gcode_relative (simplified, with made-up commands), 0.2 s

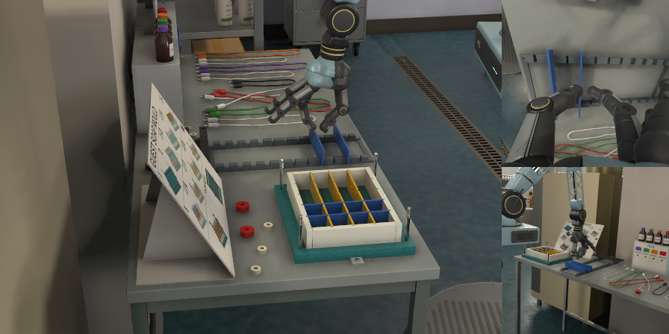R 571 41 977, 15 4 -99, 97 20 16, 8, tips 0 -17 176, 30 124 157, 0 14 178, -30 124 157. Base. Camera 571 1829 1736, 9 -89 -44, -100 -9 -2

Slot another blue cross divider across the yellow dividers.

G91 G1 X0.1 Y-0.4 Z-3.7 A0.0 B0.0 C0.0 S7.8
